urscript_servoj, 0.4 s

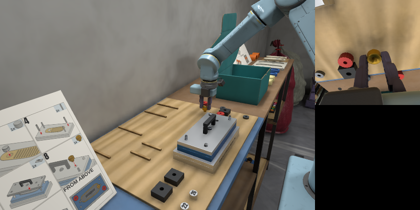R joints 55 44 41 106 -53 53 -96, 507 -222 52, 0 0 -100, 100 0 0, 23. Torso joints 516. Camera 194 570 432, 54 -74 -40, -82 -57 -5
servoj([0.9558, 0.7641, 0.7163, 1.8542, -0.9333, 0.9217, -1.6794])
rq_move(174)
set_torso([0.516])

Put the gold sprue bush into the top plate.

servoj([0.9950, 0.6054, 0.8039, 2.0148, -0.8573, 0.9112, -1.6289])
rq_move(202)
